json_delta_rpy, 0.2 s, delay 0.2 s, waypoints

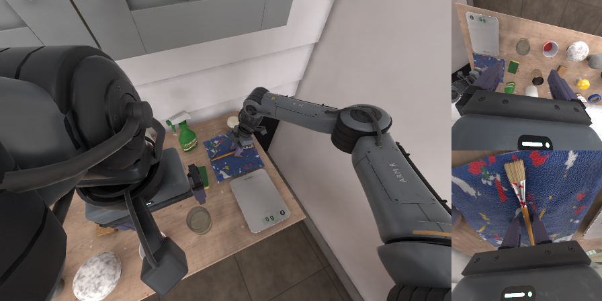R 589 -232 898, 0 27 -96, -100 -1 0, 28. L 320 32 1284, 0 0 -100, 0 100 0, 94. Camera 223 -27 1563, 49 -21 -85, -39 -92 0

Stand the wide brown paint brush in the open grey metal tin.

{"right": {"position": {"x": 0.1, "y": 0.1, "z": 2.0}, "rotation": {"roll": -0.4, "pitch": 0.0, "yaw": -0.5}}, "left": {"position": {"x": -0.1, "y": 0.2, "z": 0.0}}}
